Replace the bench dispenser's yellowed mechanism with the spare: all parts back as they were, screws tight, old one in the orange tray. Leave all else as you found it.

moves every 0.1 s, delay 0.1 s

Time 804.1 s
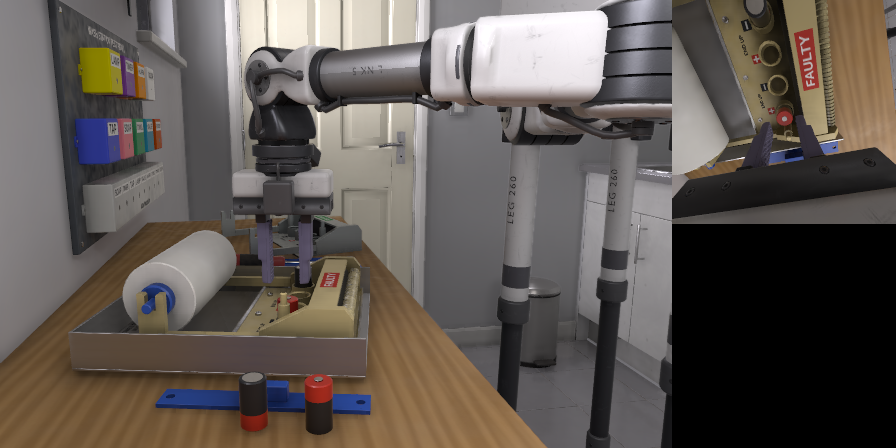C510 R487546411500600500600500493033e561488360

R501512499
R501515500
R500514500
R500513500
R500512500
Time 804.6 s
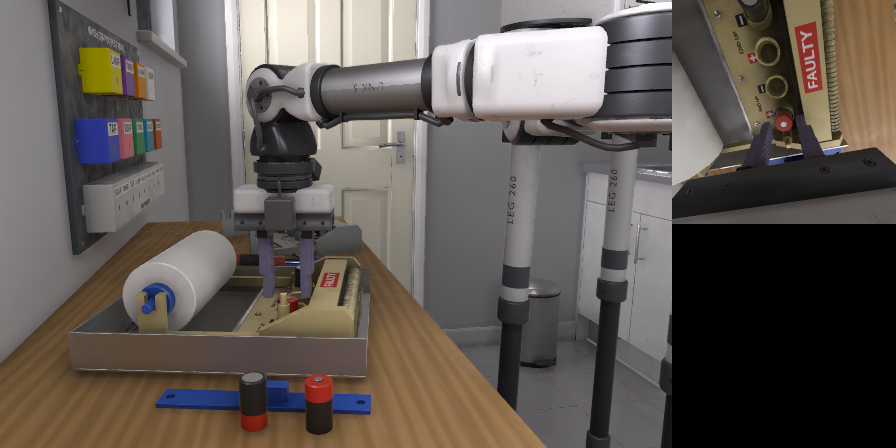C510 R487552411500600500600500493033e562491360

R500508500
hold
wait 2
R500500500500500500493
hold
hold
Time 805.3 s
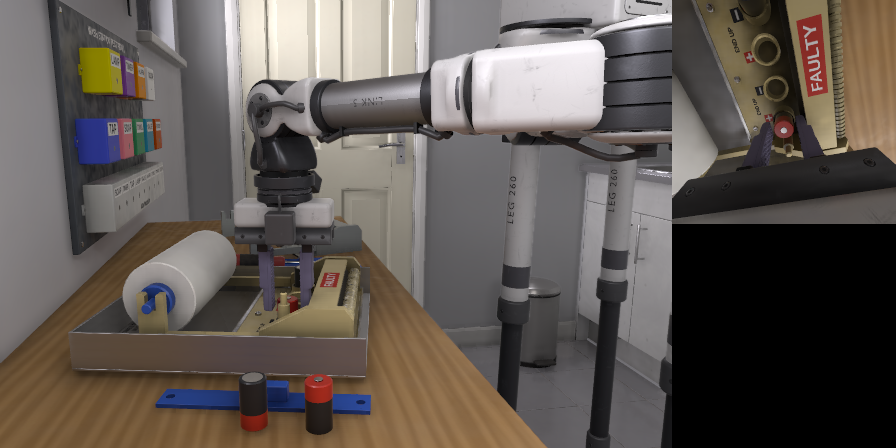C510 R487554411500600500600500493033e561492360

hold
R500500500500500500493
hold
hold
hold
R500500500500500500493
R500500500500500500504
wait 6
R500492500
R500483500
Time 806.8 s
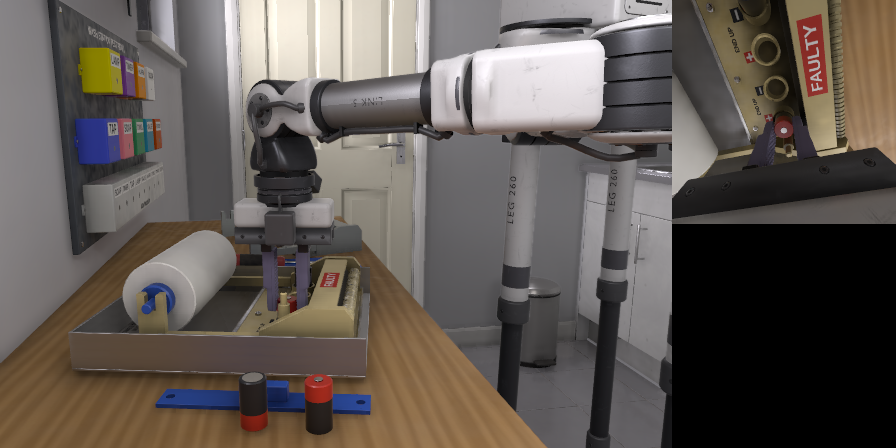C510 R487554411500600500600500493024e562492360

R500477500
R500477500e499492501
R500477500
R500476500
R500473499
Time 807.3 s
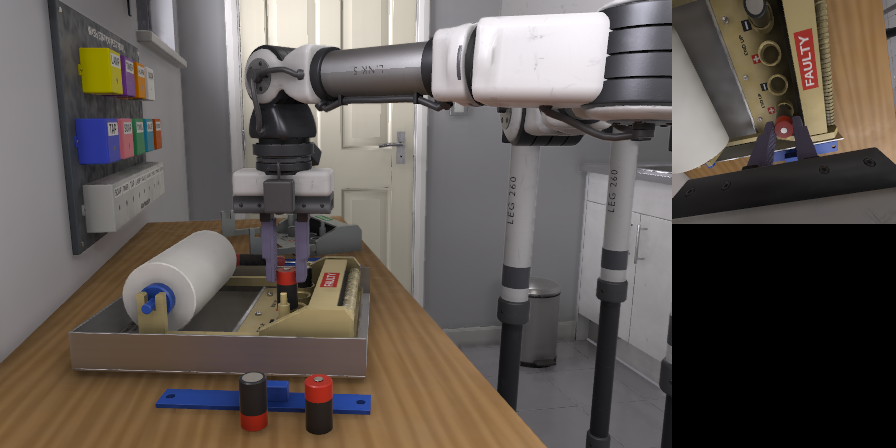C510 R487543411500600500600500493024e562487360

R500471502500499500500
R501472517500498499500
R502476534500496499500
R503485547500495500500
R503494553500494500500
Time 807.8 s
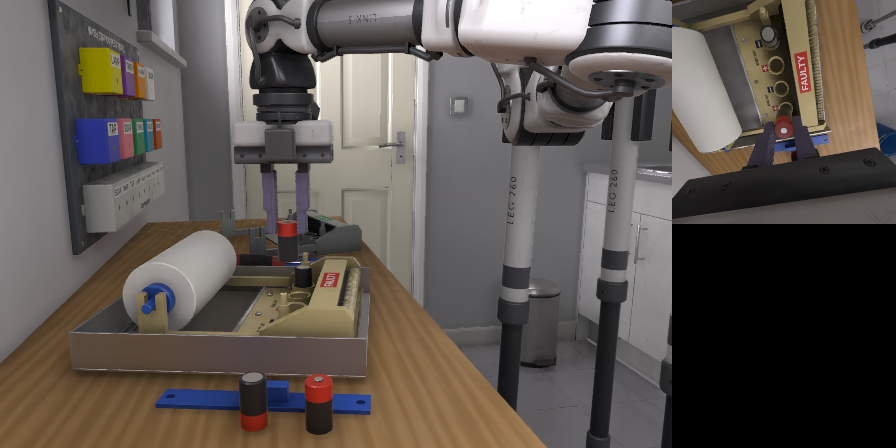C510 R487529420500600500600500497024e555478363

R503499555500494500500
R503500555500494500500
R503501555500494500500
R503500555501494500500
R503500555501494500500
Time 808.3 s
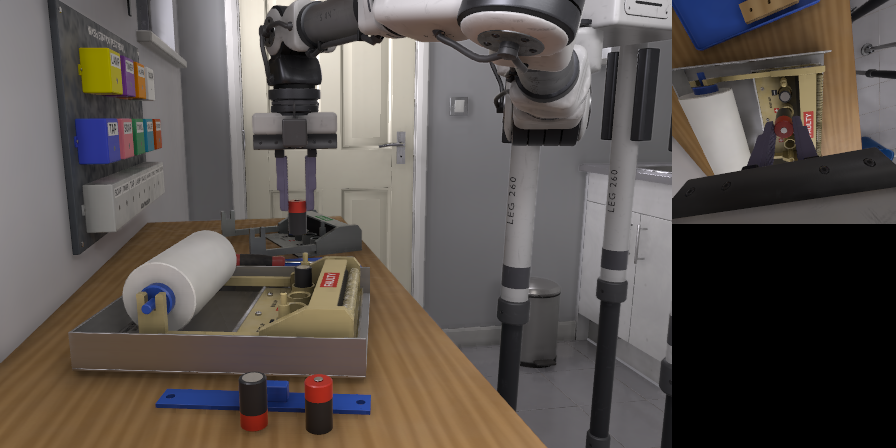C510 R488529448500600499600500507024e533471373

R503500555501494500500
R503500555500494500500
R502500555500494500500
R502499555500494500500
R502500555500494500500
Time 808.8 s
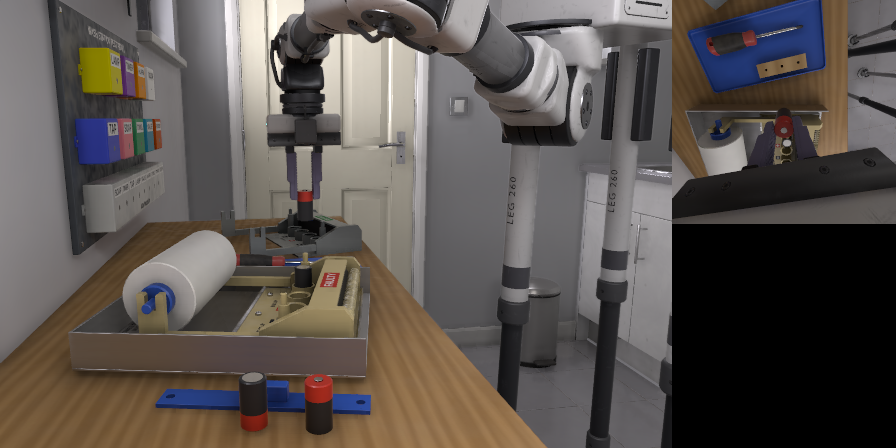C510 R489529476500600499598500518024e512465392

R503500555500493500500e466498547
R503500555501494500500e465513549
R503500555501494500500e469513549
R502500555500494500500e475505552
R502499555500494500500
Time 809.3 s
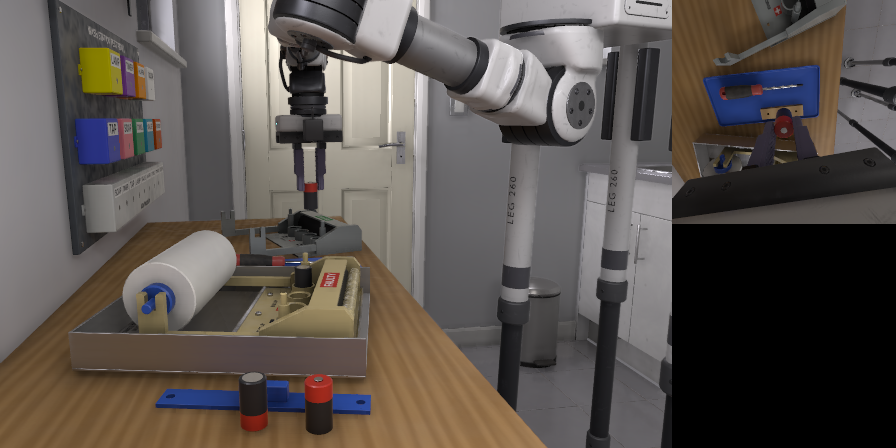C510 R490529505500600500596500529024e495467418

R502499555500494501500
R502500555501494501500
R503503554501494500500
R503510551500494500500
R502520545500495500500
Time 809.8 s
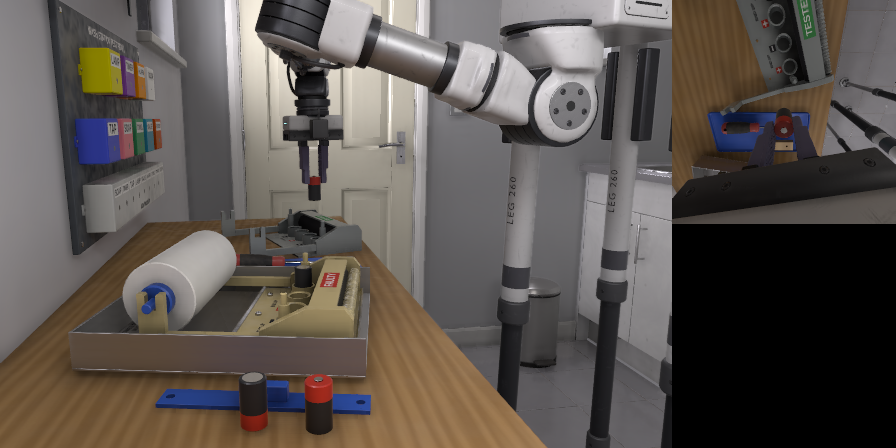C510 R491530533501600500592500539024e489467445

R501531532501497501500
R501538519501498500500
R500537507
R500531502
R500518500
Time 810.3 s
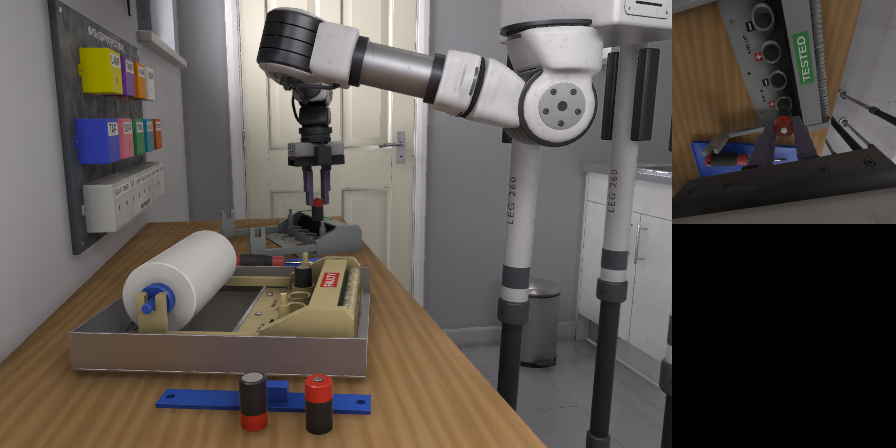C510 R491546545500600500590500544024e487476456

hold
R500500499
hold
R500501500
R500506501
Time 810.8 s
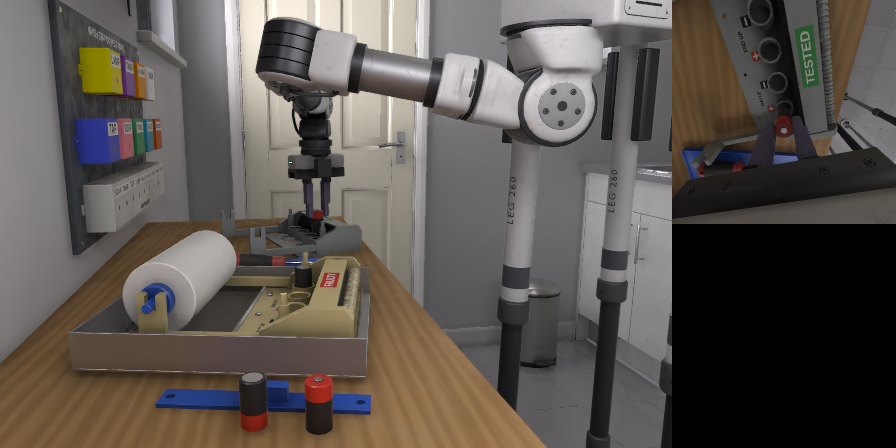C510 R491549545500600500590500543024e487476456

R500512502
R500515501
R500514500
R500513500
R500512500
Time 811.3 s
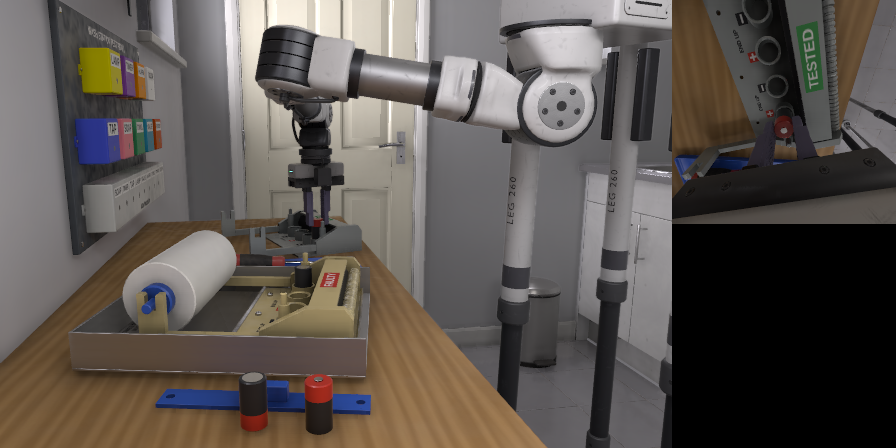C510 R491555545500600500590500543024e487480457

R500508500
hold
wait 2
R500499499500500500510
R500500499500500500509
hold
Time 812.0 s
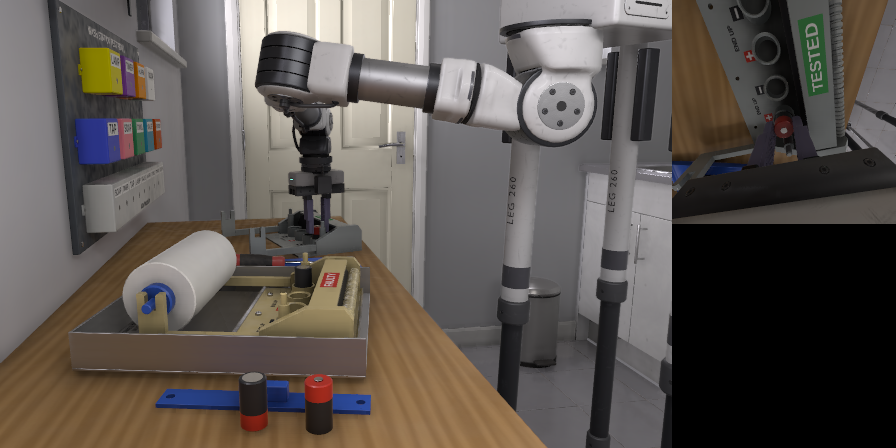C510 R491558545500600500590500543024e486481457

R500500500
hold
hold
hold
hold
R500489500
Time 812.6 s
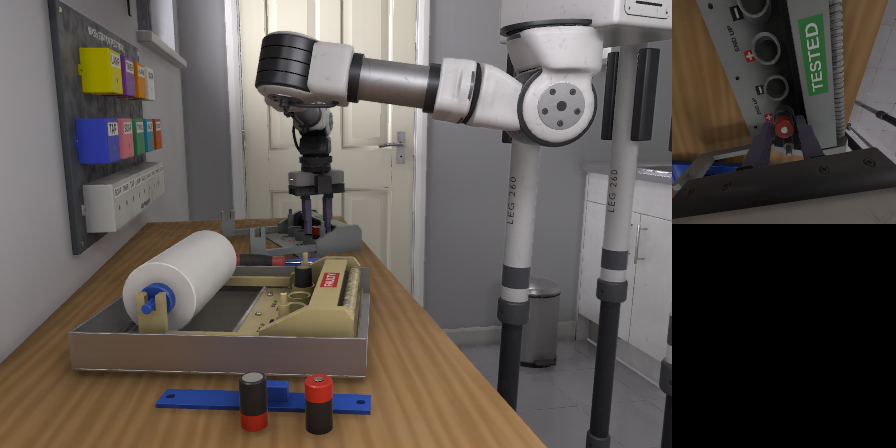C510 R491558545500600500590500543033e486481457

R500476499
R499462496500501501500
R500456490500502500500
R499460476500504500500
R498471461500505500500
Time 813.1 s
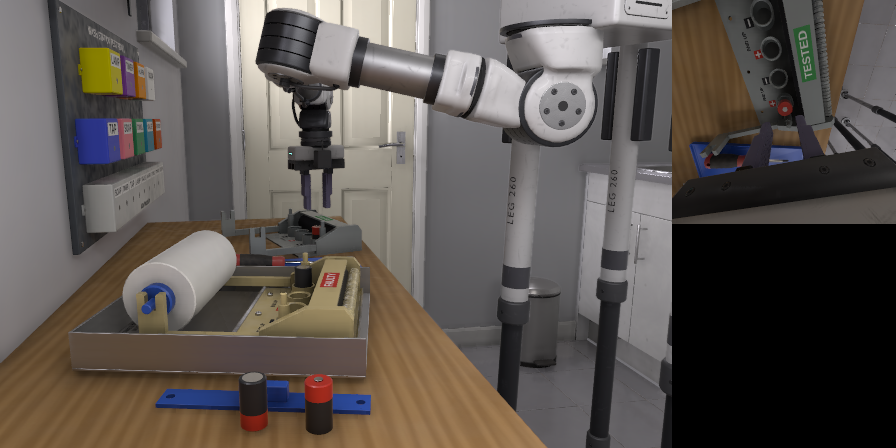C510 R491540541500600500591500541033e488472451

R498484451500507500500
R499494447500508499500
R499500446499508499500
R498500446499508500500
R498500446500508500500
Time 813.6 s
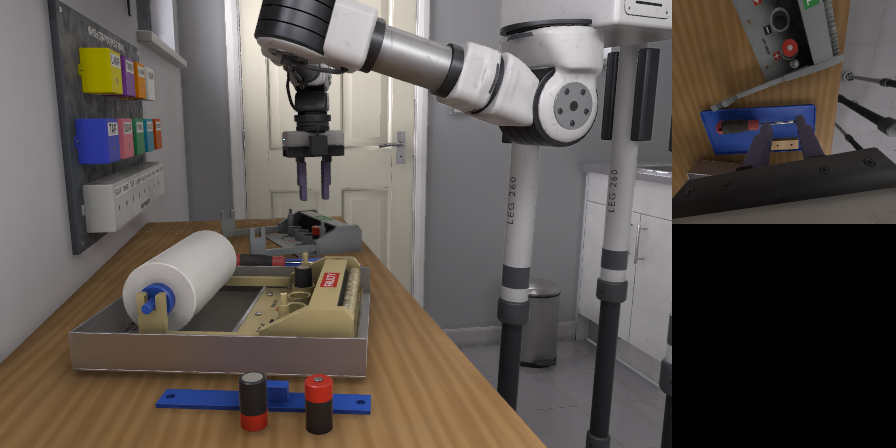C510 R491536514500600500596500528033e492469425

R498500446500508500500
R498501446500508499500
R499500446500508499500e525509449
R499500446500508500500
R498500446499508500500
